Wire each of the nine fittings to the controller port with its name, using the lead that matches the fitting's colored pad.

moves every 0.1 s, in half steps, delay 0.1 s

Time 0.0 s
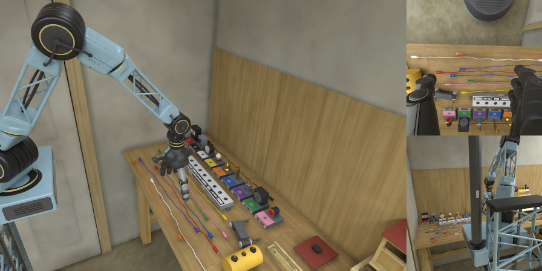C529 R479679474500600500453500588152t500408676i530590678m500590678r470590678e408528433

hold
B505500500
B516500500
B532500500
B546500500
B556500500
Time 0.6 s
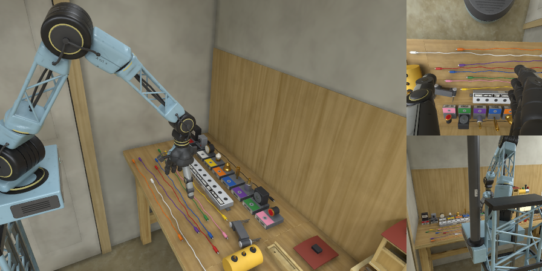C529 R489679479500600500453500588152t500408676i530590678m500590678r470590678e418528439

B560500500
B559500500
B553500500
B542500500
B527500500
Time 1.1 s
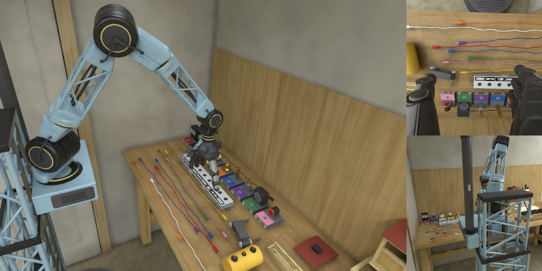C529 R514679492499600500453500589152t500408676i530590678m500590678r470590678e442528451

hold
hold
hold
hold
hold
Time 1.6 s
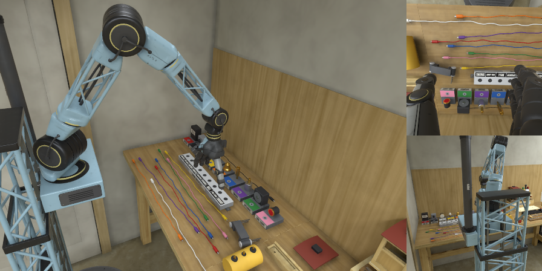C529 R516679493500600500453500589152t500408676i530590678m500590678r470590678e445528453

hold
hold
hold
hold
Ri500504499r500504499
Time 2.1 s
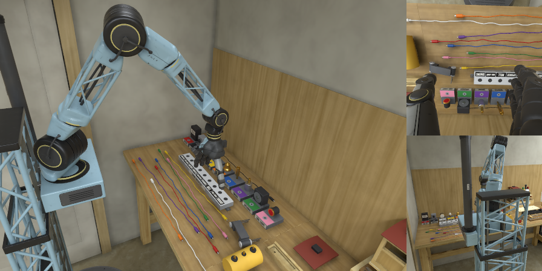C529 R516679493500600500453500589152t500408676i530590678m500590678r470590678e445528453

Ri500514494r500514494
Ri500522488r500522488
Ri500520488r500520488
Ri500516489r500516489
Ri500514489r500514489
Ri500511491r500511491
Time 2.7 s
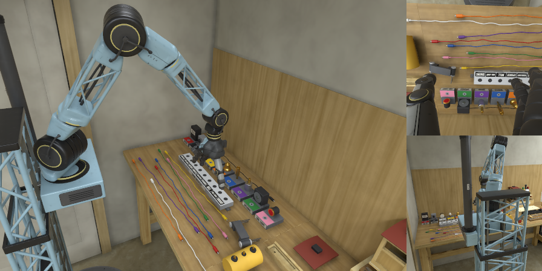C529 R516679493500600500453500589152t500407676i530616664m500590678r470616664e445528453

hold
Rt500501500
R489500520500500498500t500504500m500496500
R477502548503500497500t500507500m500493500
R462504575504498491500t500510500m500490500
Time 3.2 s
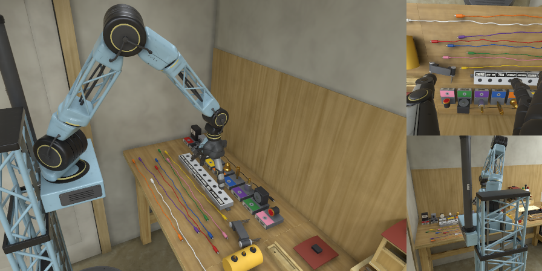C529 R515679496500600500454500589152t500410676i530625657m500587679r470625657e444527454

R455504590507498487500t500511500m500490500
R449504597508498483500t500510499m500490499
R449504599510498482500t500508499m500490499
R448504601510498482500t500506500m500490500
R449506599512498482500t500506500m500489500e473488545
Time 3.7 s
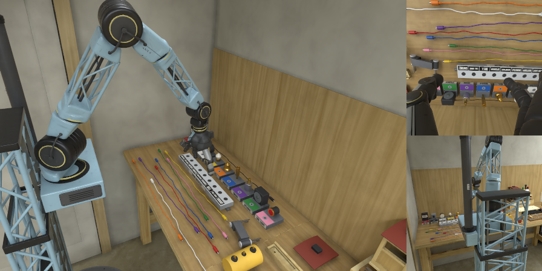C529 R503680519513599507452500588123t500424676i530625657m500571678r470625657e436523468

R449504599510498482500t500507500m500489500e478492540
R450506595510498482500t500508500m500488500e482496543
R452504592509498486500t500508500m500489500e483498549
R457504582509498490500t500508500m500489500e485500548
R466502568506498491500t500508500m500489497e483500547
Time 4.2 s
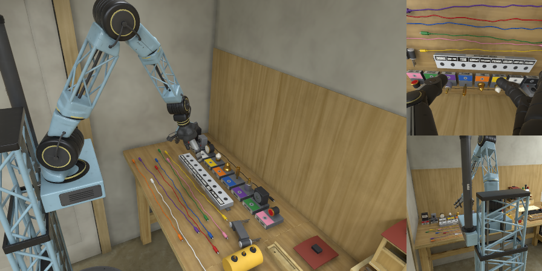C529 R491681544527595515451500587097t500434676i530625657m500554678r470625657e431522480

R473502555t500509500m500488492e482500545
R481502537t500509500m500488487
Rt500510499m500489485
R500500500t500509500m500490490
Rt500509496m500490495
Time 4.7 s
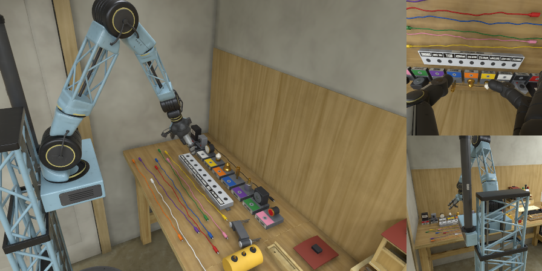C529 R486682554530594517451500587065t500446676i530625657m500535663r470625657e429522486

Rt500510491m500490499
Rt500511486m500490500
Rt500511485m500495500
Rt500510490m500494500
Rt500509495
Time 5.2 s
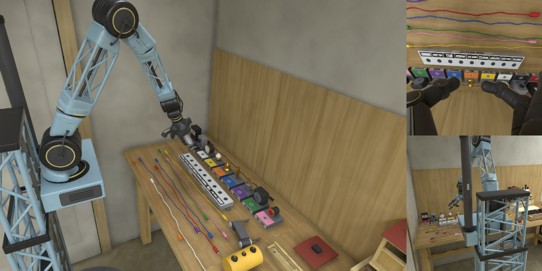C529 R486682553530594517451500587036t500463661i530625657m500522660r470625657e429522486

Rt500507499
Rt500506500
Rt500506501
Rt500506500
Rt500505500
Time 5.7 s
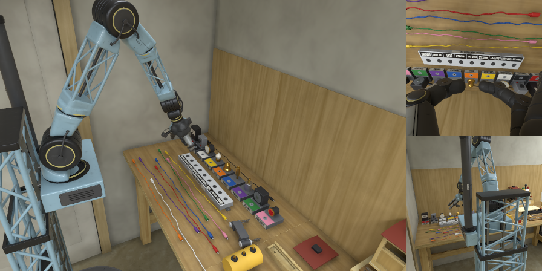C529 R486682554530594517451500587023t500473658i530625657m500519660r470625657e429522486

Rt500505500
R492508517501504504500t500500499m500498499
R482520541504510511500t500503498i500497503m500493497r500497503
R474532562504516519500t500501500i500500501m500499500r500500501
R470534569506520528500t500502499m500498499
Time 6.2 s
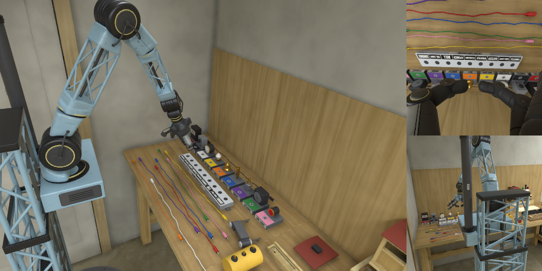C529 R484684559526595517455496589014t500478657i530624658m500515659r470624658e434525489

R471532565507522532500t500502501i500501499m500503501r500501499
R474530560509522533500
R475528556507524532500
R476526552507524532500
R479524548509524533500i500502498r500502498
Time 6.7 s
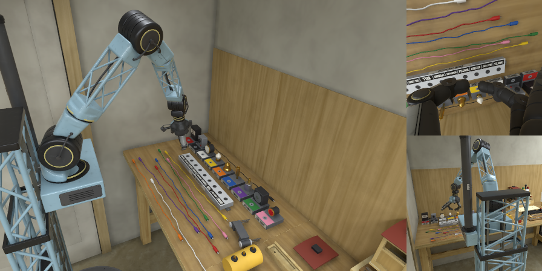C529 R476692575503598519476483596015t500480658i530623658m500517660r470623658e453538489

R479524547509524533500
R481524547509524533500
R479524547509522533500
R480524545509522533500
R481524545509524533500
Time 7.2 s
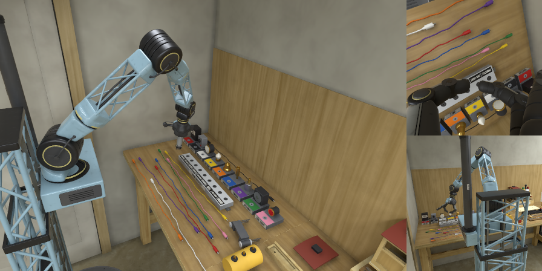C529 R470698587481594527503473596015t500480658i530623659m500517660r470623659e469554487

R481524547507524532500
R479524547507524532500e558578487
R479524547509524533500
R479526547509524533500
R477528548509524533500
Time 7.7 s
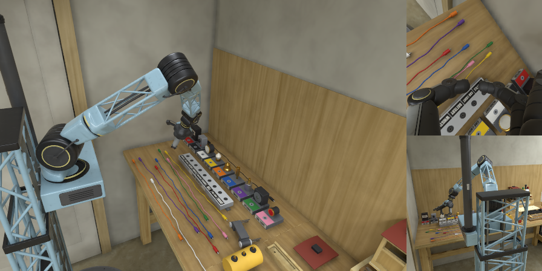C529 R465704599462584538531473591015t500480658i530623659m500517660r470623659e483573485

R476530552507524530500
R475536554507524530500
R474540560509524531500
R472548559508522528500
R475556556507520524500
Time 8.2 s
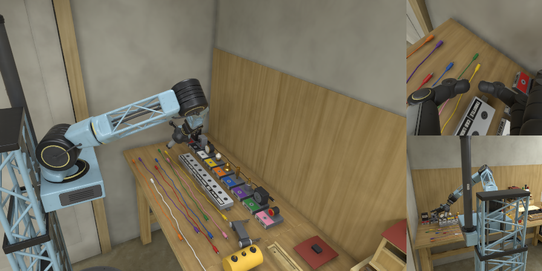C529 R458713614450570552555480581015t500480658i530623659m500518660r470623659e493597486

R478558544505512515500
R488558526503506507500
R493542511
R498520502
R500504500
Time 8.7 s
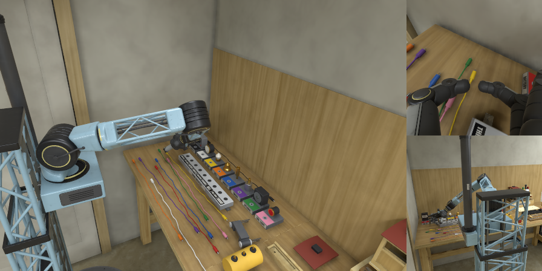C529 R454725622448563557563484576015t500480658i530623659m500518660r470623659e495612490

hold
hold
R490524510500510500500
R481548518500518500500
R479562520500516500500
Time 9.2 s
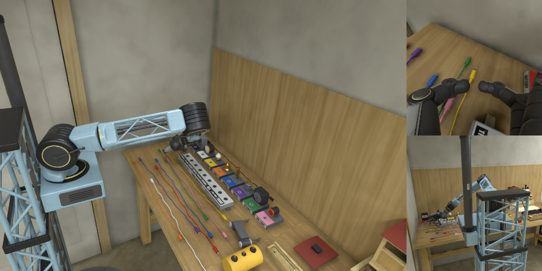C529 R453730624451564560567484572015t500480658i530623659m500518660r470623659e496615491

R487556513500512500500
R494546507
R496534501
R500520500
hold
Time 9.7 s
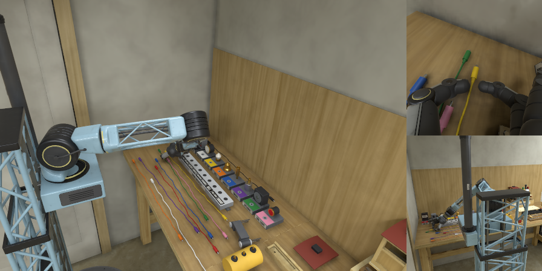C529 R451740626454563562571484569014t500480658i530623659m500518660r470623659e496623493

hold
R500502500
R500504500
R500504500
hold
Rt500499500
hold
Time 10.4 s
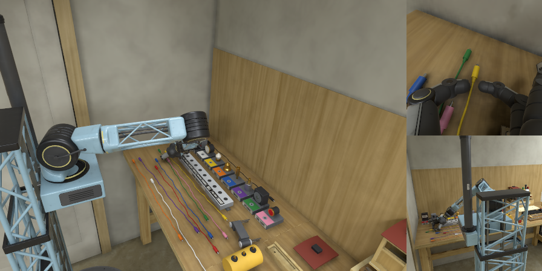C529 R451741626454564562571484569014t500480658i530623659m500518660r470623659e496623494

hold
R500504502
R499502504
R497502503
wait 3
Rt500502501i500502498m500498501r500502498
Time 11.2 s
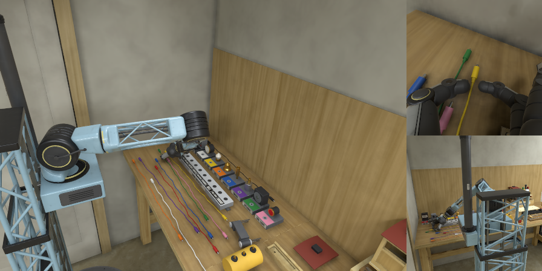C529 R451741626454564562571484569015t500480657i530623659m500518660r470623659e496623494

Rt500505500m500496500
Rm500495500
Rt500505500m500495500
Rt500504500m500495500
Rt500504500m500495500
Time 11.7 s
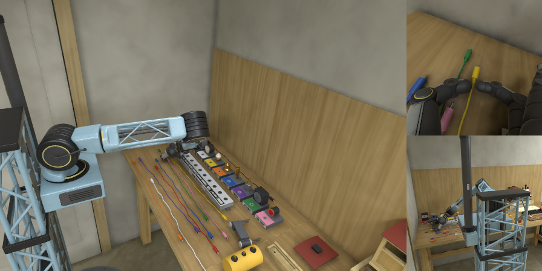C529 R450741626454564562571484569004t500484658i530622659m500512660r470622659e496623494

Rt500504500m500495500
Rt500504500m500495500
Rt500504500m500495500
Rt500505500m500498500
Rt500505499m500500499
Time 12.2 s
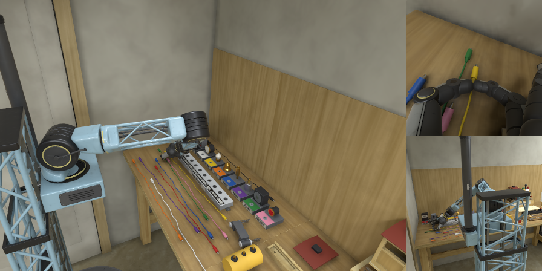C529 R450741626454564562571484569000t500487659i530622659m500507661r470622659e496623494

Rt500506499
Rt500504497i500502498m500493496r500502498
Ri500501499r500501499
R502500500i500499500m500491496r500499500
R502494500t500504497m500491496
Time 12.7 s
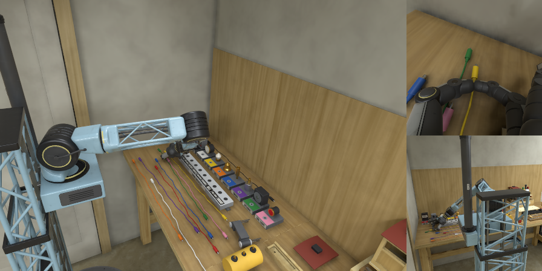C529 R450741626454564562571484569000t500488658i530620661m500507661r470620661e496623494

R502488500i500500499m500491495r500500499
R500482500t500505496i500502498m500490494r500502498
R500476500t500506496
R500466500i500504497m500489494r500504497
R500456500t500507496i500504497m500488493r500504497
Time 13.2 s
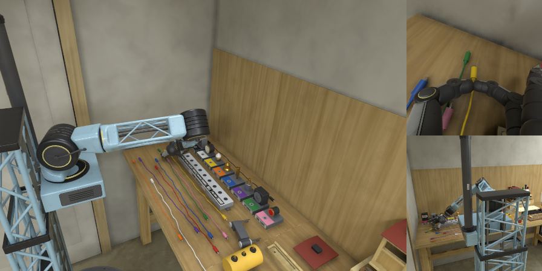C529 R451736626454564562571484568000t500488659i530615665m500507661r470615665e496619494

R500440500t500508495m500488492
R498436500i500501499m500487492r500501499
R498454500t500509494m500486491
hold
Rt500510494i500498501m500485490r500498501
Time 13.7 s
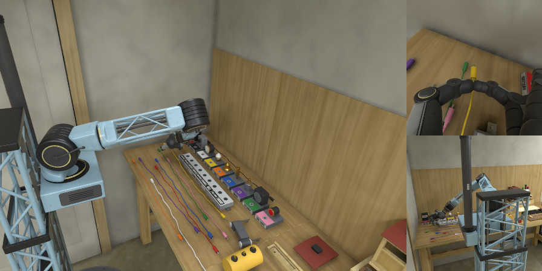C529 R451724626455564562571484568000t500488659i530618663m500506661r470618663e494609492

Ri500497502m500484490r500497502
Rt500510493i500496503m500483489r500496503
R503494497500500498500t500511493i500495503r500495503
R511474488501498494500m500482488
R519456480501494486500t500512492i500496502m500481487r500496502
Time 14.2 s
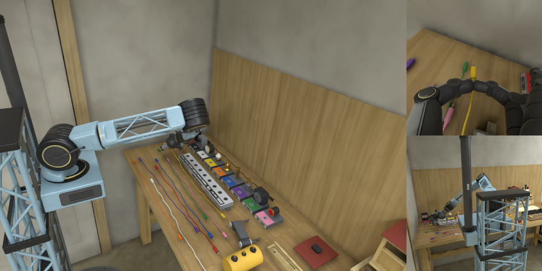C529 R451723625455564562570482569000t500488659i530611667m500506661r470611667e494607491

R524454477499490475500r500498501
R523468481499486467500t500513492i500499501m500480486
R518478484500484465500t500513491i500499501m500479485r500499501
R518480484500482465500t500514491
R518480484500482465500i500498501m500478484r500498501
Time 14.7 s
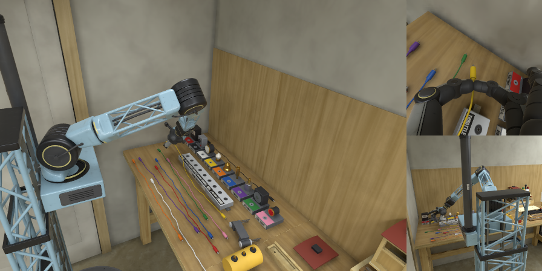C529 R457715620466574558555465576000t500488659i530609669m500506661r470609669e488587493

R516482485498482463500t500514490i500498501m500477483r500498501
R513484487498480465500t500515490i500498501m500476483r500498501
R513484487500480465500m500476482r500499501
R516486485500480465500t500516489i500499501m500475482
R512486484499480467500i500498501m500474481r500498501
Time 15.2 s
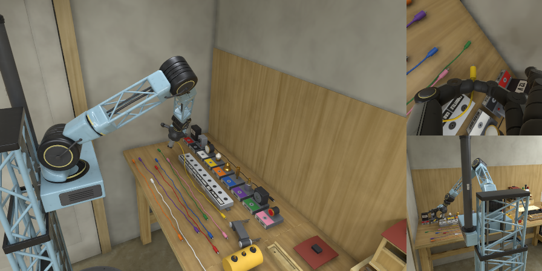C529 R461711616481582554528452583000t500489659i530607670m500506661r470607670e476570500

R511486488497478467500t500517488m500474480r500498501
R511488488497478467500i500498501m500473480r500498501
R511488486499478467500i500499501m500472479
R509488486499478467500t500518487i500499501m500472478r500498501
R510490484497476467500i500498501m500471477
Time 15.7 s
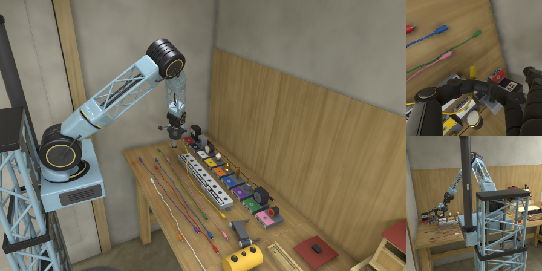C529 R465708613495586551497449586000t500488659i530605671m500506661r470604671e464557507

R509490486497476469500t500519486i500498501r500498501
R509490486497476469500t500520486i500498501m500470476r500498501
R512490484499476469500m500470475
R510492484497476469500t500520485i500498501m500469474r500498501
R510494484496476470500t500521485m500468474r500498501
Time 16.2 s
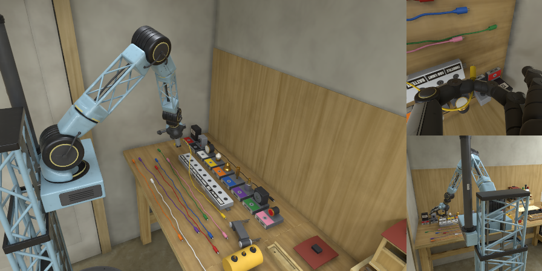C529 R468706609507586550465455582000t500489659i530602673m500506661r470602672e449547515

R512492484496474470500t500521484i500498501m500468473
R511494480496474470500m500467472r500498501
R513496480495474470500t500522484i500498501r500498501
R512498482495474470500t500522483m500466471
R515500481495474470500i500498501m500466470r500498501
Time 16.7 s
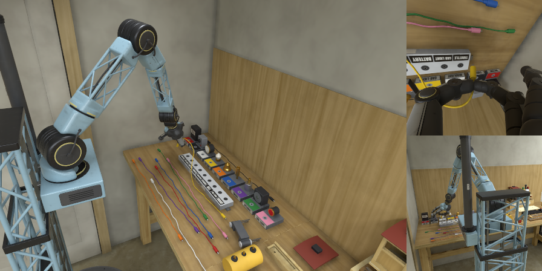C529 R471705604517585550437470571000t500489659i530600674m500506661r470600673e435542524

R517500477495474470500t500523482i500498501m500465469r500498501
R520504476492476472500i500498501
R526510477492476472500i500498501m500464468r500498501
R534518477492476472500t500524481i500498501r500498501
R540526478492478473500i500498501m500463467
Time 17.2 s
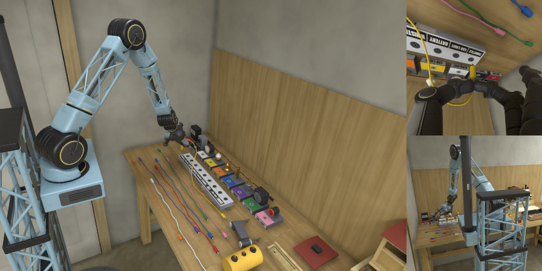C529 R477706599526582551417492556000t500489659i530598675m500506661r470597675e424543534

R546536488494486482500t500525480i500498501m500463466r500498501
R548546499i500498501r500498501
R541546507
R528538511
R513520507
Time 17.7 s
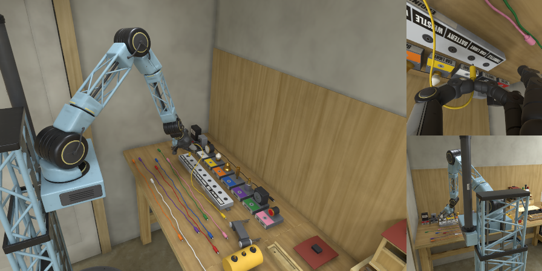C529 R487716599529581550413500550000t500489659i530595676m500506661r470595676e428553541

hold
hold
hold
hold
R503516503
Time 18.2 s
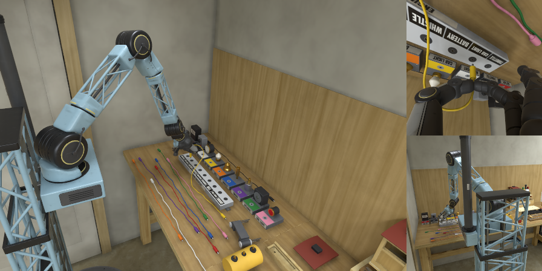C529 R488717599529581550414500550000t500489659i530595676m500506661r470595676e428554542

R505528507
R506530510
R506518510
R506510508
R506510508
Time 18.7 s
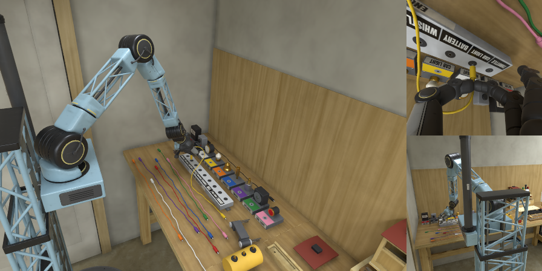C529 R489722601529581550414500550000t500489659i530595676m500506661r470595676e430559545

R503514503
R499512494
R498508491
hold
hold
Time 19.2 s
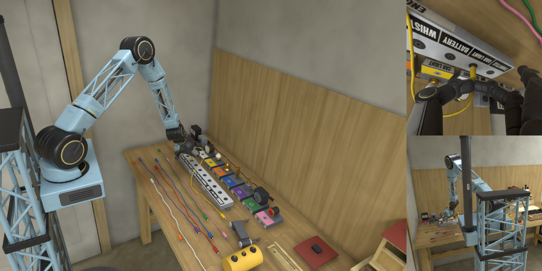C529 R490724601530581551414500550000t500489659i530595676m500507661r470595676e431561547

hold
hold
R500504500488500508500
R502504500474500515500
R506502499472500516500
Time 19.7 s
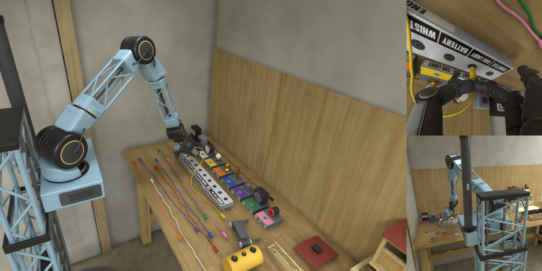C529 R489725601526586544414500550000t500489659i530595676m500507661r470595676e434559542

R507502497476500513500
R504500499479500512500
R504502501481500512500
R504508499
R502516498
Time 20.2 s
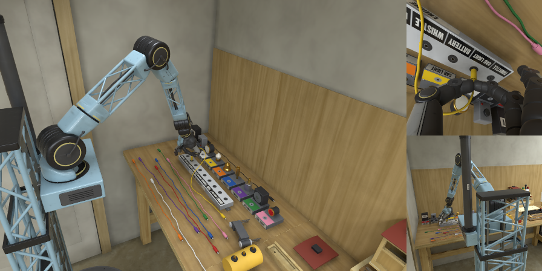C529 R491725600518594529414501550000t500489659i530595676m500507661r470595676e451560528

R496524499
R498530500
hold
Rt500524481
R500512498
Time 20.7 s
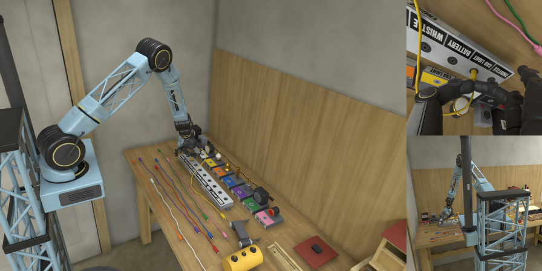C529 R490726600518594530413500550000t500489658i530595676m500507661r470595676e452561529

R500500498
R500494498
R500490498
R500492498
hold
